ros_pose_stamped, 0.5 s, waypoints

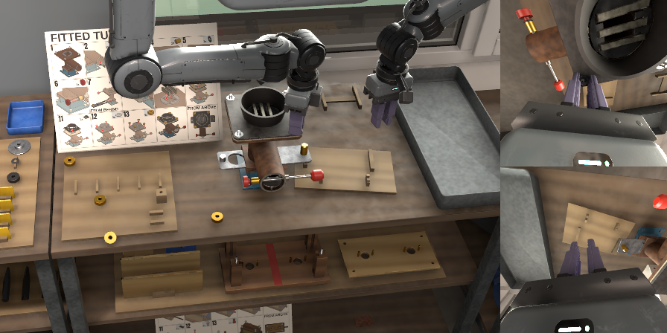R 98 -271 998, 0 0 -100, -24 97 0, 18. L 102 -71 996, 0 0 -100, 90 -43 0, 18. Base. Camera -1114 289 2075, 71 -15 -69, -17 -98 4
right_pose: {position: {x: 0.0984, y: -0.2712, z: 0.9981}, orientation: {x: 0.123, y: -0.992, z: 0.000, w: 0.000}}
right_gripper: {position: 0.0177}
left_pose: {position: {x: 0.1016, y: -0.0715, z: 0.9956}, orientation: {x: 0.845, y: 0.535, z: 0.002, w: 0.000}}
left_gripper: {position: 0.0178}
base: {forward: 0.0000, left: 0.0000, turn_left: 0.000}

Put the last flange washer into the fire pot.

left_pose: {position: {x: 0.1016, y: -0.0716, z: 0.9957}, orientation: {x: 0.845, y: 0.535, z: 0.005, w: -0.003}}
left_gripper: {position: 0.0328}
base: {forward: -0.0002, left: -0.0001, turn_left: 0.000}
